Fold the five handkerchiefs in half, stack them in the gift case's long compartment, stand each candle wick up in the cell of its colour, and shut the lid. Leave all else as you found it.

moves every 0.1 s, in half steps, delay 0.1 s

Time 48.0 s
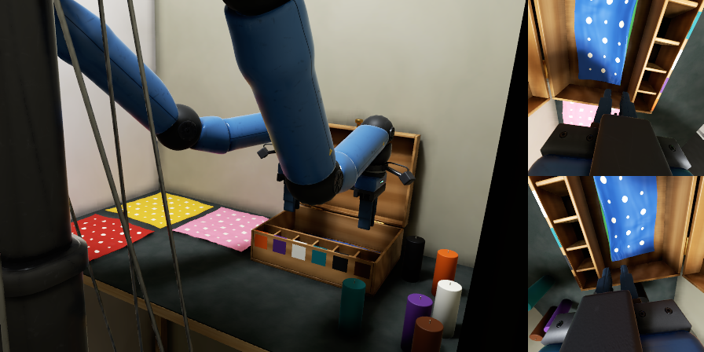C516 R565601504500600501551499586018e523552437 L522601530500600501449501414018e456541485

B507511500
B515523500
B521533500
B524538500
B524538500
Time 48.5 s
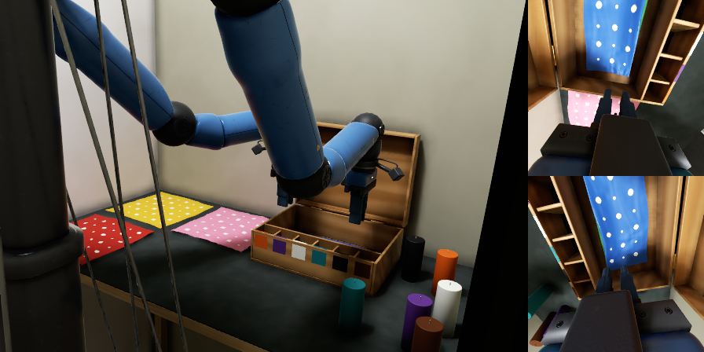C516 R560601515500600501551499586018e518552446 L517601541500600501449501414018e451541494

B521533500
R502498494500500500500 B515524500
B508511500
hold
hold
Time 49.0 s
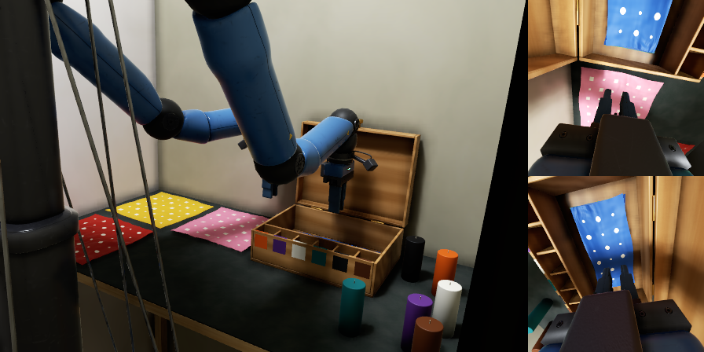C516 R552601531500600500551500586018e509552463 L508601557500600500449500414018e442541511

hold
hold
R496498505
hold
hold
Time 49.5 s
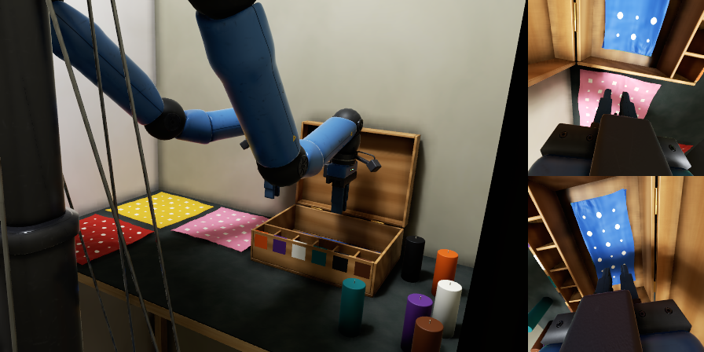C516 R553601530500600501551499586018e510552462 L509601556500600501449501414018e443541510

hold
hold
R497498500 L497498500
R477500513 L477500513
R453500527500500500505 L452500526500500500505
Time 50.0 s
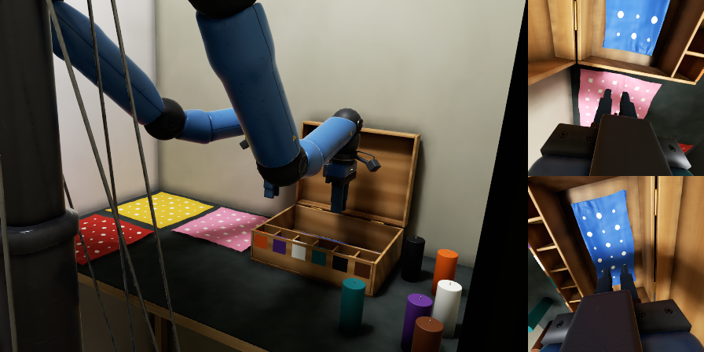C516 R552601530500600501551499586018e510552463 L509601556500600501449501414018e443541511

R428500540 L426500538
R410498546500500500509 L412500547500500500509
R409498548 L409500548
R414500544500500500504 L414500544500500500504
R423502539 L423502539
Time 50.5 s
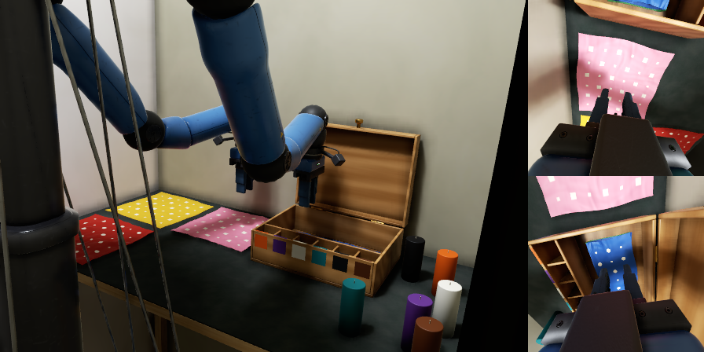C516 R531601542500600500551500586031e502552467 L487601568500600501449501414032e430549512

R429502535500500500504 L429502535500500500503
R434502532 L435502533
R439502528502500501503 L441502530500500503504
R445502525 L447502525
R451508520500500500503 L454508520500500500500
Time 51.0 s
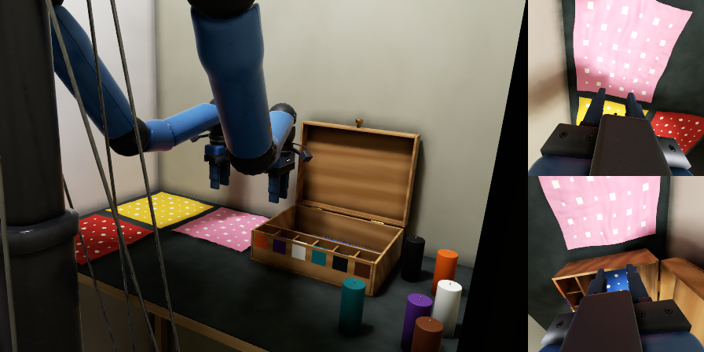C516 R512602551500600501551499586038e495550472 L469602577500600501449500414038e421553514

R456534516500502500500 L461532517500502500500
R462556513 L466556514500502500504
R474560507499502502500 L475562509500502500500
R483550505 L485552503
R492528501 L494528501
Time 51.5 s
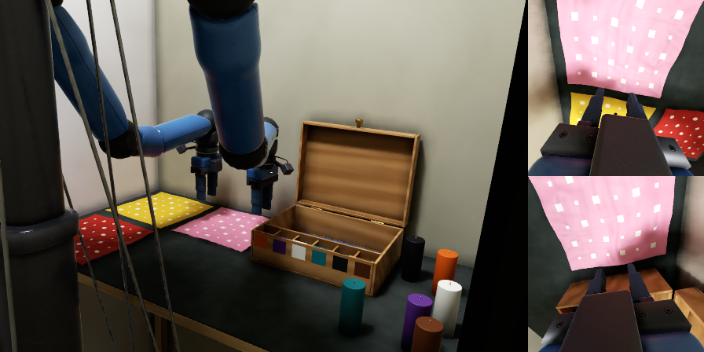C516 R502613555500600499552500585041e491548476 L459613581500600500448500415042e416554514

L498506499500500500500
hold
L500498500
hold
hold
hold
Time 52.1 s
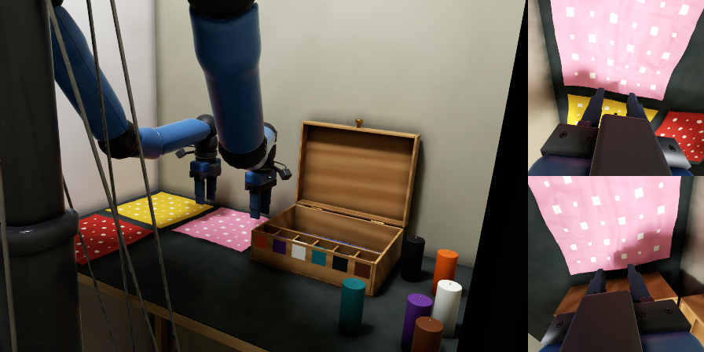C516 R501616554500600500552500585041e490548476 L459616581500600500448500415042e415555514

R502500501
R500500503 L500498503
hold
hold
hold
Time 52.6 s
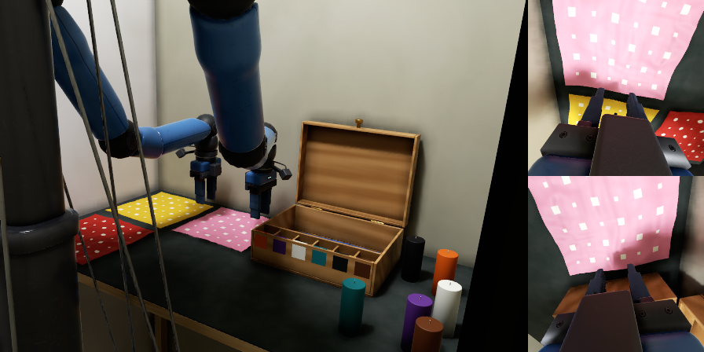C516 R501616555500600500552500585041e491547476 L459615581500600500448500415042e415554514

R501528498 L500528497
R502556497 L501556496
R502564497 L501566496
R503558500 L501562498
R501536498 L500538500
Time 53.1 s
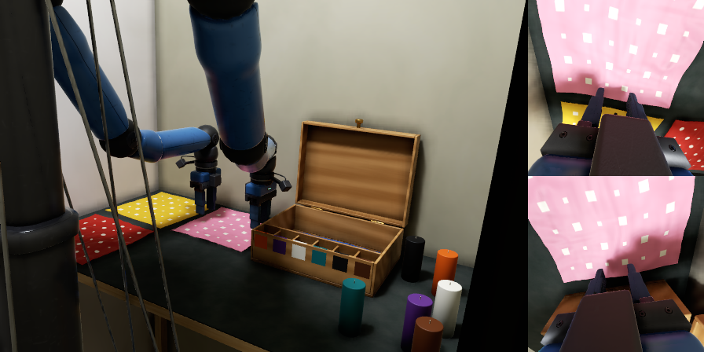C516 R502625555500600500552500585041e491546478 L459625581500600500448500415042e416554515

R500510500 L500510500
hold
hold
hold
hold
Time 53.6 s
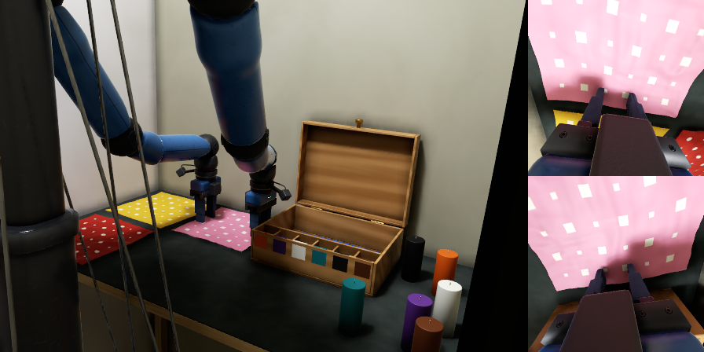C516 R502630555500600500552500585041e491544480 L459630581500600500448500415042e416553515

R500502500
R500504500 L500504500
R500504500 L500506500
R500504500 L500504500
L500502500
